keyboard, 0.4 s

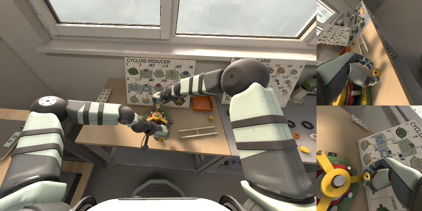R -4 566 447, -1 100 0, -63 0 78, 16, tips 9 25 104, 21 53 105, 5 55 105, -8 36 47. L 18 609 255, 0 100 0, -96 0 -26, 31, tips 13 -17 104, 20 -61 106, 5 -61 105, -8 -34 55. Base. Head 0 52. Camera 645, 0 79 62, 100 0 0

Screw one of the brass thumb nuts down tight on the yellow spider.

R> z2 thumb -14 -31 14 index 3 14 5 middle 1 18 7
